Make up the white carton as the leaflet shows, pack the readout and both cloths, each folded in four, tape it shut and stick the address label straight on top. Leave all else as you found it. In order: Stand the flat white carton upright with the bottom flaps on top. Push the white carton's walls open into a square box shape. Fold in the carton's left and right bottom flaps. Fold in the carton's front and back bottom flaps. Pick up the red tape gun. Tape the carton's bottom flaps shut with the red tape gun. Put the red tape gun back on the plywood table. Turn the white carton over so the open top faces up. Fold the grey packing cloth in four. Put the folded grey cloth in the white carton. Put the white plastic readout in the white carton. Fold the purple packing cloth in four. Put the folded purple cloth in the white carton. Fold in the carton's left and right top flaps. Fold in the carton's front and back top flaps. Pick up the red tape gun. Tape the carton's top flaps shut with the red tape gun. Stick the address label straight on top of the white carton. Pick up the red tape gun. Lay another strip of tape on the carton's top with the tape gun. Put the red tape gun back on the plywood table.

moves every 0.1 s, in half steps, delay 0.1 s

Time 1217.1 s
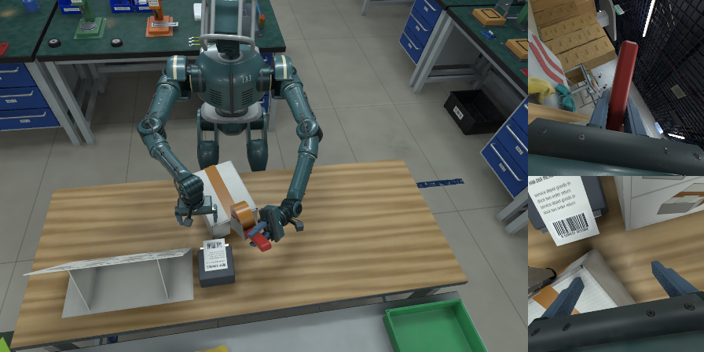C552 R459767404502600500401502489110e415718466 L505734369436473428473420554022e558724478

L497524499
L496524499
L496522501
L496522501
L496522501
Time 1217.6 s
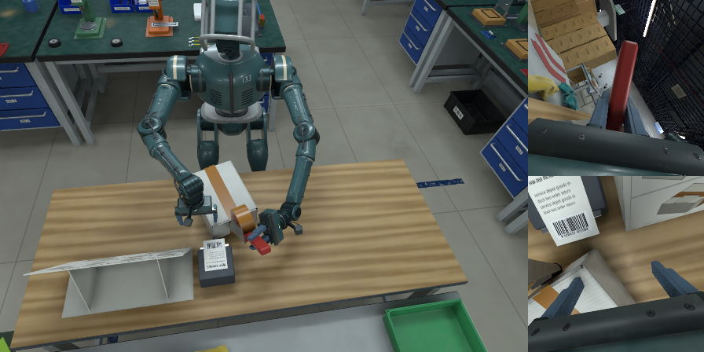C552 R459767404502600500401502489110e415718466 L505740369436473428473420553022e556727477

hold
hold
hold
L493498505501502502500
L491492512498502501500
L492490513496500499500
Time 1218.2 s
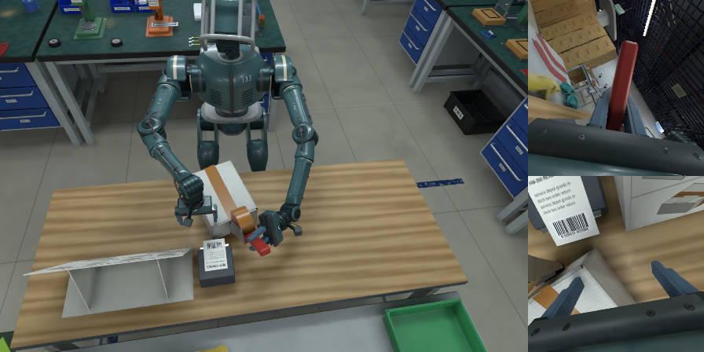C552 R459767404502600500401502489110e415718466 L505742370436473428473421555022e555729477

L492488513496502499500
L490488514495502498500
L490488514497502497500
L492488513497502499500
L492488513497502499500
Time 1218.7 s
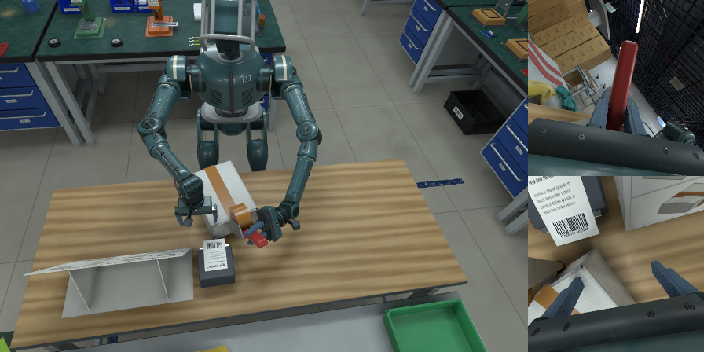C552 R459767404502600500401502489110e415718466 L503738374435469431469427561022e559727478

L490488514496502499500
L490490514495502498500
L490490514495500498500
L493490515495500498500e514486504
L493490515496502499500e509486501
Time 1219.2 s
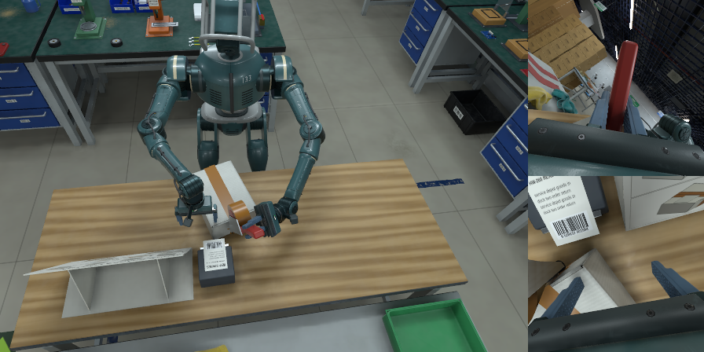C552 R459767404502600500401502489110e415718466 L501735377433466434466434568022e562726479

L492490513497502499500
L493494511500502500500
L494498508
L494500508505502502500
L492502507
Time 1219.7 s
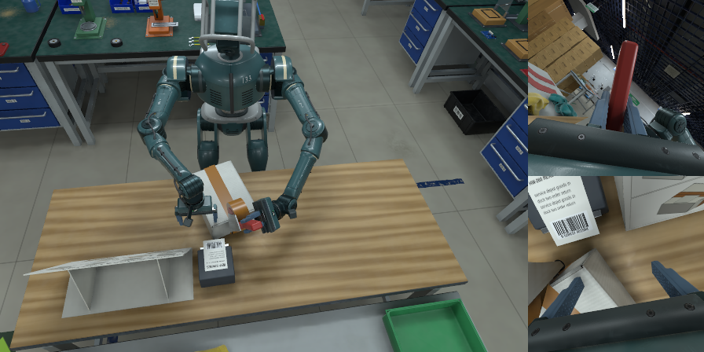C552 R459767404502600500401502489110e415719466 L500733381433463436464440572022e564724479

L493504505
hold
hold
L500506494510502503500
L503508484510502505500
L508506480510502505500
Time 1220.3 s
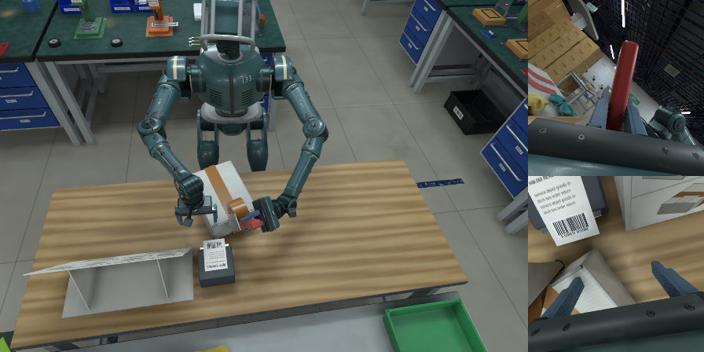C552 R459767404502600500401502489110e415719466 L499733381432463436464441572022e564724479

L511500477508500504500
L517496471508500504500
L520492467510500505500
L523490464513498506500
L522490465512498504500
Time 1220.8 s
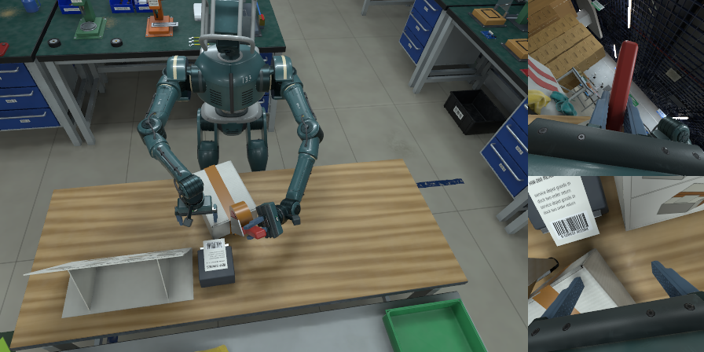C552 R459767404502600500401502489110e415719466 L503733374433466434467434568022e559725478

L514496478508500504500
L504498492
hold
hold
R496500501 L510470505
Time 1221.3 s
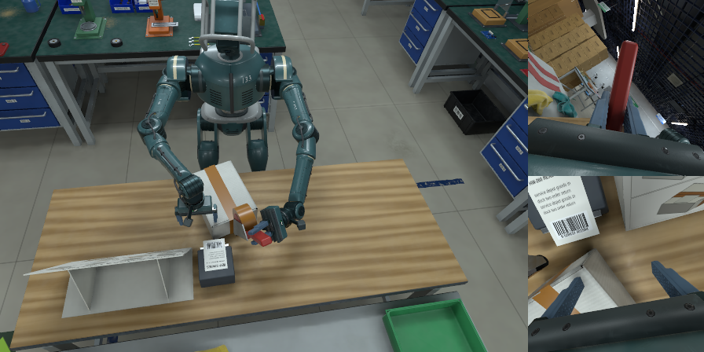C552 R459767404502600500401502489110e415719466 L506731370434467433469430565022e555725477

R491490503 L521442512500500500500
R489478504 L526430514
R489472504499502503460 L523432517499500498500
R476476511500502500460 L529434524497500499500
R463480521500500500460 L535440532497500499500
